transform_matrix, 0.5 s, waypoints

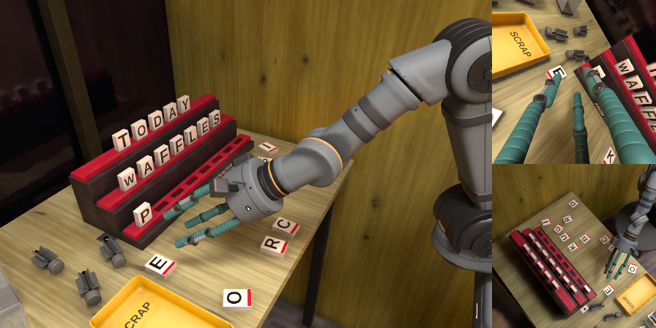R 676 264 96, 75 30 -59, 58 15 80, 49. Base. Camera 323 637 571, 41 -72 -55, -87 -50 0
matrix: -0.328 0.579 0.746 0.676 0.942 0.145 0.302 0.264 0.067 0.802 -0.593 0.096; gripper: 0.049
base: 0.000 0.000 0.000

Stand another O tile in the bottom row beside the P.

matrix: -0.464 0.844 0.268 0.563 0.883 0.419 0.209 0.302 0.064 0.334 -0.940 0.055
